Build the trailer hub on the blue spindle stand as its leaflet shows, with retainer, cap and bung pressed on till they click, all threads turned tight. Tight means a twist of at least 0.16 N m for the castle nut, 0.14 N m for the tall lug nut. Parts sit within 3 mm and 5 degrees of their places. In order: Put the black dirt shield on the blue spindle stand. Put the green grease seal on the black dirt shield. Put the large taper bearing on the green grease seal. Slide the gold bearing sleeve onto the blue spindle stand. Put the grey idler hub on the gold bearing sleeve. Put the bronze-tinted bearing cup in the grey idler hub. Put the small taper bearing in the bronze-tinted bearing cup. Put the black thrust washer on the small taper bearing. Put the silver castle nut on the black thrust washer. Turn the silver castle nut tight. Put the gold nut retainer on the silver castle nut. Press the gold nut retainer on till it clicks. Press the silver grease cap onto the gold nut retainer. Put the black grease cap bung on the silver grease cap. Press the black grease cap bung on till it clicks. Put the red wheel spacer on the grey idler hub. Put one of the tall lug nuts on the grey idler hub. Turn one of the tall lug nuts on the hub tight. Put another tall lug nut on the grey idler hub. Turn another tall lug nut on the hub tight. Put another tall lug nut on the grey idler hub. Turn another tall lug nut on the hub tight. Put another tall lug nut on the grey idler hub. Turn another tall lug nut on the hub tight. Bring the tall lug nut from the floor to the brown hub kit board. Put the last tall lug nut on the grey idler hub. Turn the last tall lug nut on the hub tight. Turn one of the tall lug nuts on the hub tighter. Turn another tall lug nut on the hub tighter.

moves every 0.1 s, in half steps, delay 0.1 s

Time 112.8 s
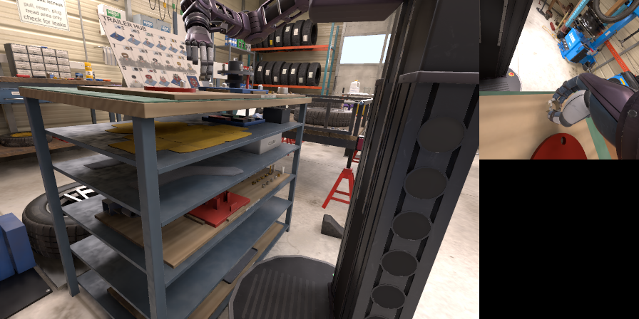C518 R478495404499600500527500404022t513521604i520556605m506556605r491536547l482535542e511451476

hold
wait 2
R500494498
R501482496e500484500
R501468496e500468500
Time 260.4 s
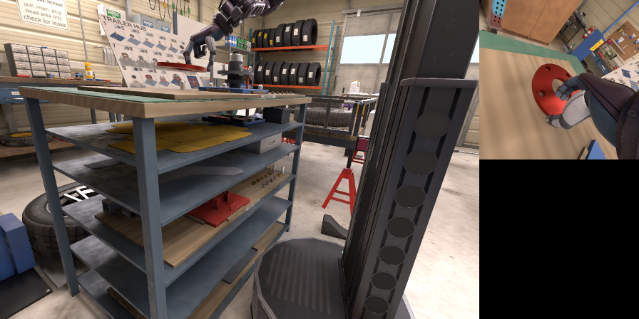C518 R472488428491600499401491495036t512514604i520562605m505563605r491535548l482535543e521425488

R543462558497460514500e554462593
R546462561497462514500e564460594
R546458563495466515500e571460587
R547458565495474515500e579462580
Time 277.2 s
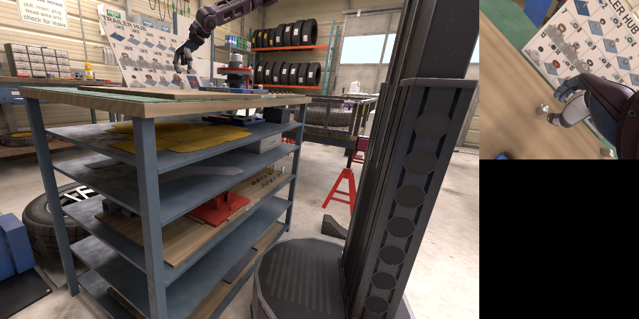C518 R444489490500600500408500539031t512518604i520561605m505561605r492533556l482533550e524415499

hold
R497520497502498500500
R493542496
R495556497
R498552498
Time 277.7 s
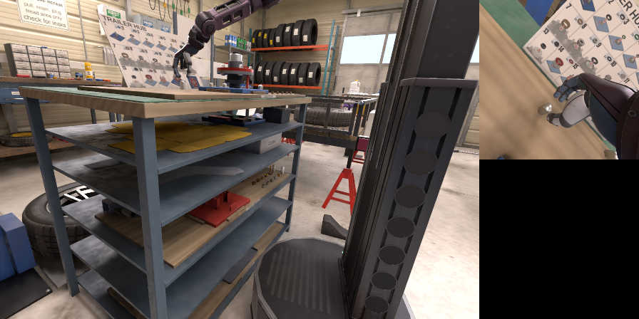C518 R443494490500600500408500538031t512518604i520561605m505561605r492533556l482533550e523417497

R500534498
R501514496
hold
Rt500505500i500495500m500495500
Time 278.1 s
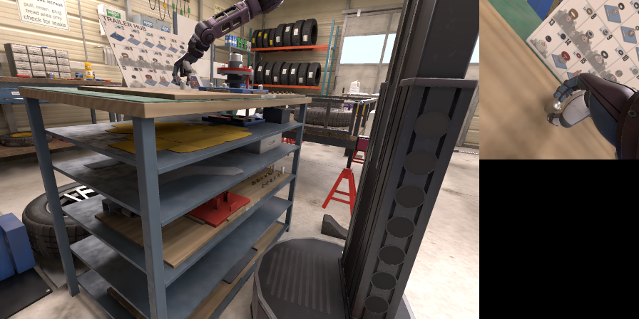C518 R443500490500600500408500538031t512518604i520561605m505561605r492533556l482533550e522422492

hold
Rt500505500i500495500m500495500
Rt500504500i500495500m500495500
Rt500504500i500495500m500495500
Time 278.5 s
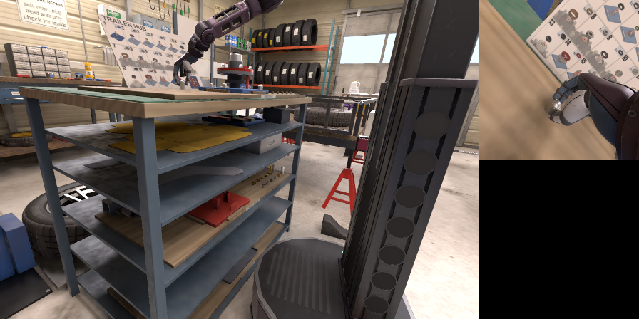C518 R443500490500600500408500538020t512523604i520555605m505555605r492533556l482533550e522422492

Rt500504500i500495500m500495500
Rt500501500i499499500m500499500
Rt501508498i499497499m500497499r500500499l500500499
Rt502515495i498494497m499494497r500500497l500500498
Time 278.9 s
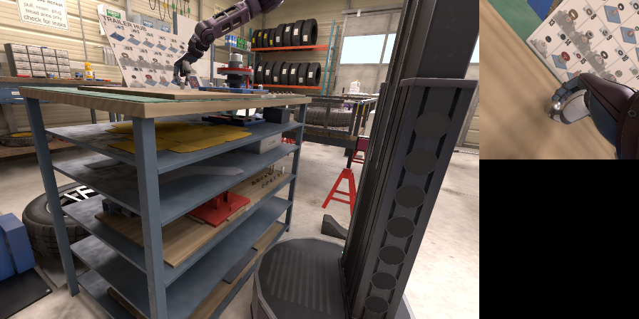C518 R443500490500600500408500538016t512524605i520553606m506552606r492533556l482533550e522422492

Rt502518494i499491497m499492496
Rl501500498
Rt501517494i499490497m500491496r500500498l501500498
Rr500500498
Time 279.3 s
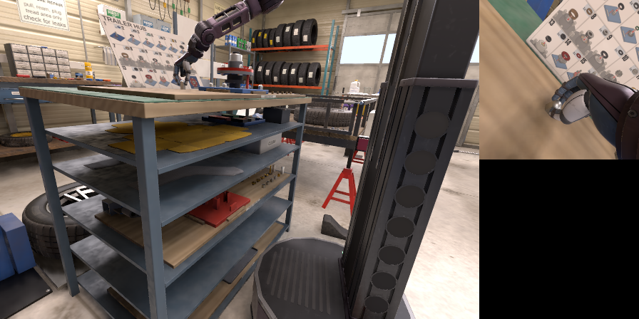C518 R443500490500600500408500538013t513526604i521551605m505552605r492533553l483533547e522422492

Rr500500498l500500498
hold
Rr500500498l500500498
hold
R500488498
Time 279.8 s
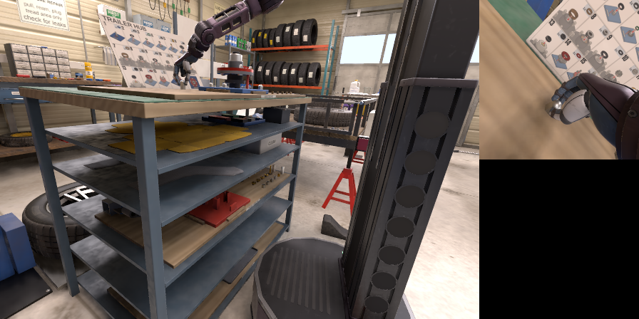C518 R443500490500600500408500538012t513526604i521551605m505552605r492533550l482533545e522422492

R500468498r500501498l500501499
R500450498
R502446498e500462527
R502458498
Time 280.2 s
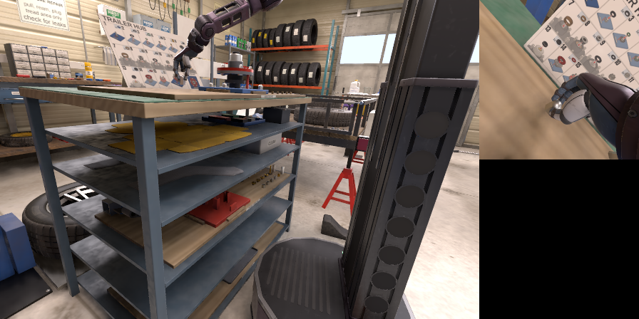C518 R443494490500600500408500538012t513526604i521551605m505552605r492534548l482534544e523420495

R503476497
hold
hold
hold
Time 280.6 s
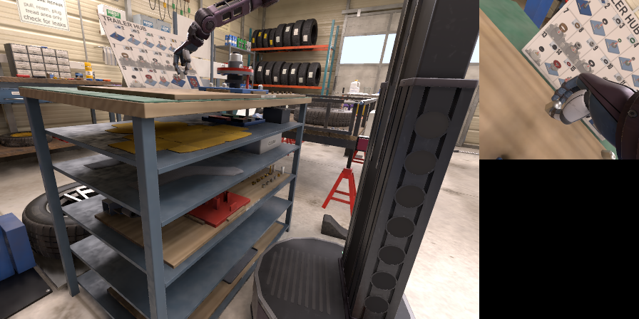C518 R443490490500600500408500538012t513526604i521551605m505552605r492534548l482534543e523415498

R500494498
R500482498e500484500
R500462498e500466502
R503446497e501452504
R503444497e501450504
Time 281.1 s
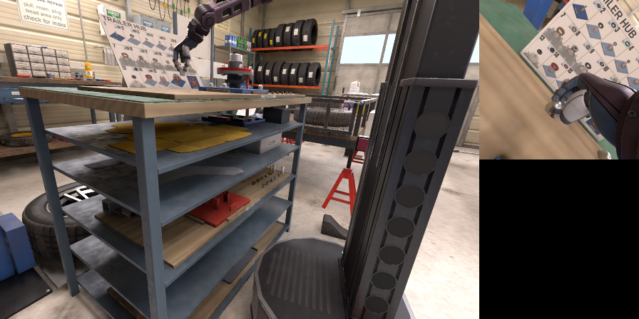C518 R443486490500600500408500538012t513526604i521551605m505552605r492534548l482534543e523413498

R503448497e502452502
R500454498e500454500
R500458498e500460500
R500464498e500464498
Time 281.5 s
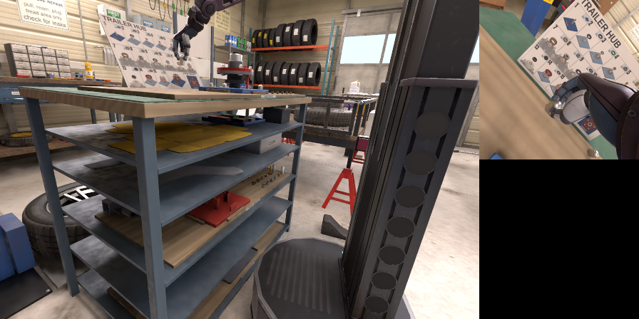C518 R443476490500600500408500538012t513526604i521551605m505552605r492534548l482534543e523403498

R503476497e499472494
hold
hold
hold
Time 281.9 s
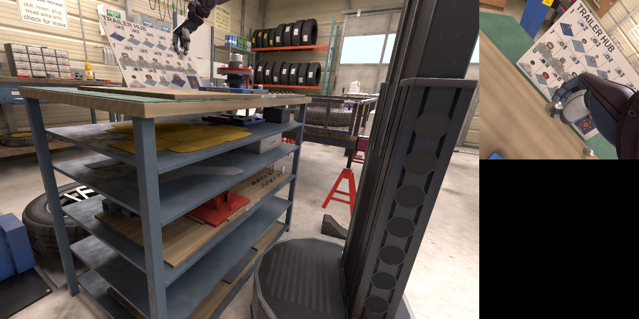C518 R443473490500600500408500538012t513526604i521551605m505552605r492534548l482534543e523398498

hold
hold
R510478494500492500500
R518462492500482500500
R531460488500472502500
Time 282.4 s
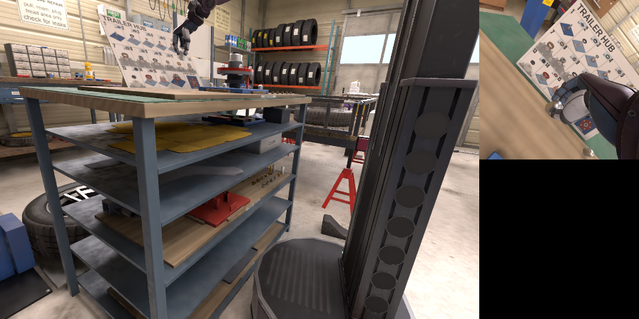C518 R443472489500600500407500537012t513526604i521551605m505552605r492534548l482534543e523397498

R540476486500464500500
R544488485500458500500
R543492483500456500500t500516495r500501499l500501499
R543492483500458500500
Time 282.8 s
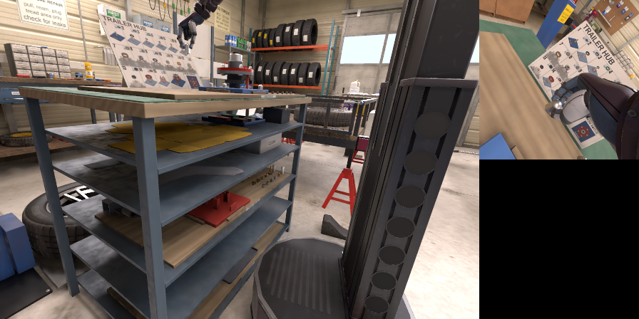C518 R450467488500600501401499516012t513526604i521551605m505552605r492534548l482534543e529393507

R543492483500458500500e523474527
R544492485498458500500
R542492485498458500500t501517494i498493498r499501500
R544492485500458498500
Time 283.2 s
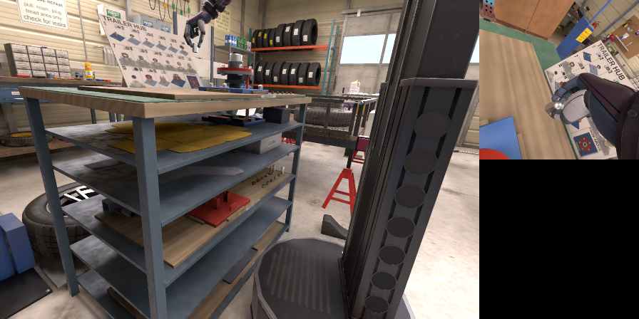C518 R458465485499600500401499488012t512526604i521550605m505552605r492535547l482535543e534389512

R543492483500458498500
R545492483500458498500
R543494483500458500500e514484513
R545494483500458500500e523496517
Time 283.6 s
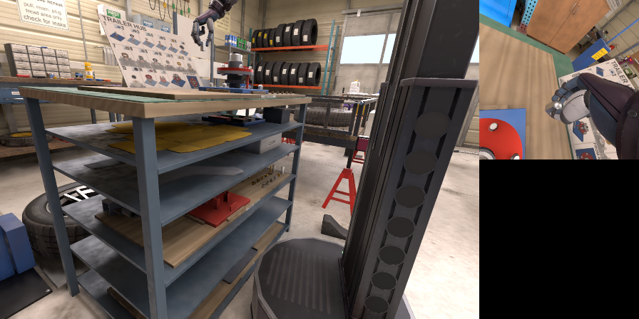C518 R466464482500600500408500462012t512526604i520551605m505552605r491536547l482535543e537383515

R545494483500458500500e527506518
R545492483500458500500
R543492483500456500500
R543492483500456500500
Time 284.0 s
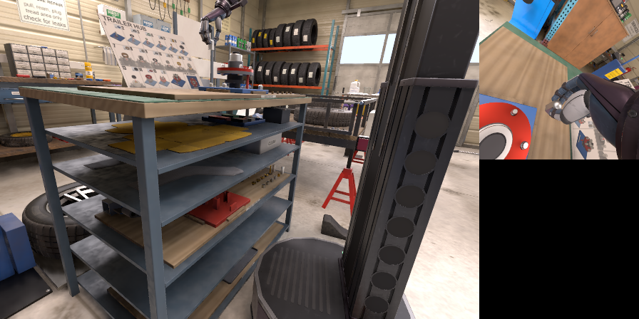C518 R473463480499600500421499438012t512526604i520551605m505552605r491536547l482535543e541383519

R543492483500456500500
R545492483500458500500
R543492483500458500500
R543494483500458498500
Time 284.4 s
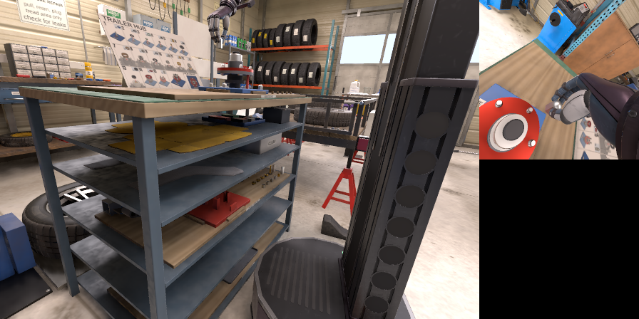C518 R481462477499600500442499419012t512526604i520551605m505552605r491536547l482535543e546387521

R543494483500456498500e509502504
R542494485500458498500
R542494485500458500500
R545498483500458500500
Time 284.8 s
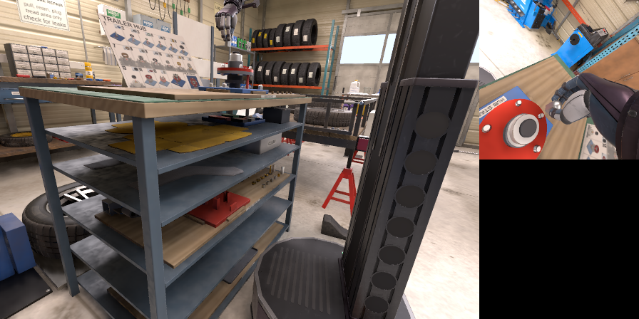C518 R490461474500600500469500405012t512526604i520551605m505552605r491536547l482535543e549388522

R545502483500458500500
R543514483500458500500
R538528484500460500500
R527550487500472498500e486524487
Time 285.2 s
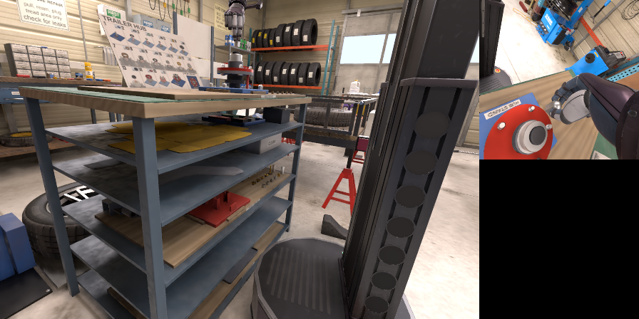C518 R497461472499600500493500400012t512526604i520551605m505552605r491536547l482535543e549389522

R513562495
R503546497
R502522498
hold
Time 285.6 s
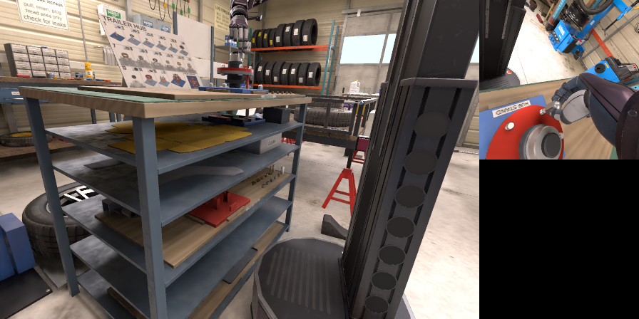C518 R501471470500600499506499400012t512526604i520551605m505552605r491536547l482535543e547394519

hold
hold
R499500496502500500500
R499502494
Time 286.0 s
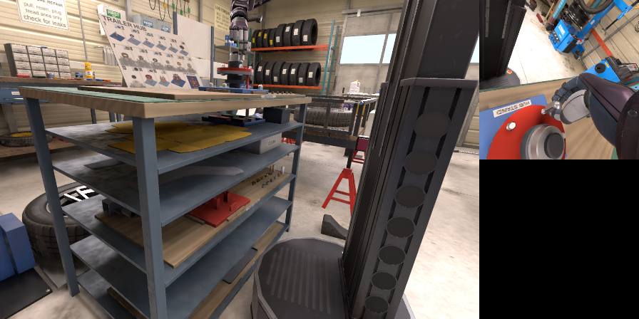C518 R501472470500600500505500400012t512526604i520551605m505552605r491536547l482535543e547395519

R499510494
R501520496
R500526498500498502500
R500526498
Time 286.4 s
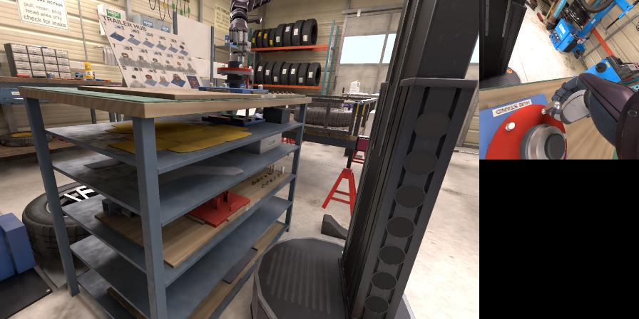C518 R501474470500600500505500400012t512526604i520551605m505552605r491536547l482535543e546396519

R500516498
hold
hold
R500492498
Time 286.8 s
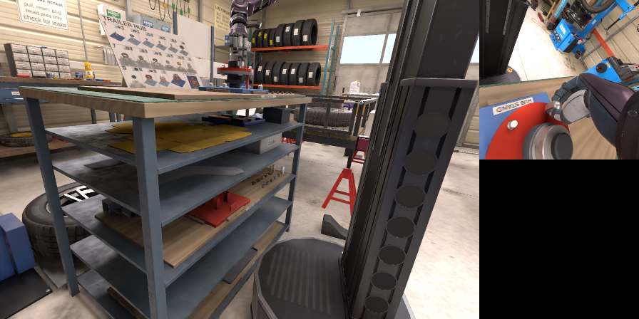C518 R501477470499600500506500400012t512526604i520551605m505552605r491536547l482535543e546398518

R500480498
R501472496
R501466496
R501474496
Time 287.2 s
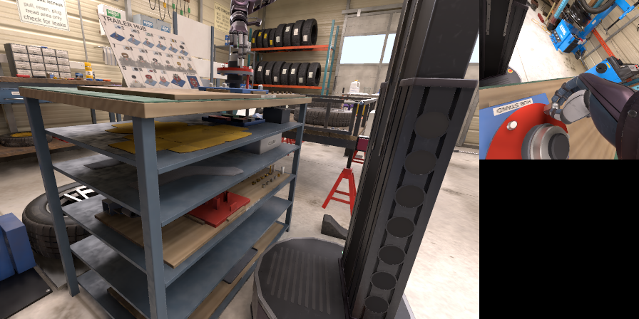C518 R501474470499600500506500400007t512529603i520548605m505551605r491536547l482535543e547397519

Rt502508497i499496499m500495498
Rt502506499i499496499m500497500
Rt500493504i501500502m500501503r500498508l501498508
Rt500495504i501499502m500500503
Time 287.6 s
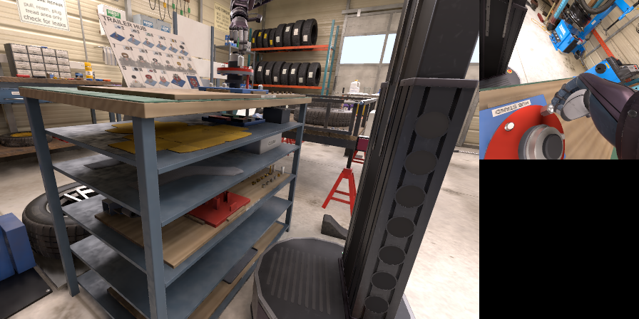C518 R501472470499600500506500400000t513538601i519545604m505545603r491535547l482535543e547395519

Rt500498503i501497501m500498502l500499506
Rt500485501i500514500m500514500
Rt500484500m500516500
Ri500514499
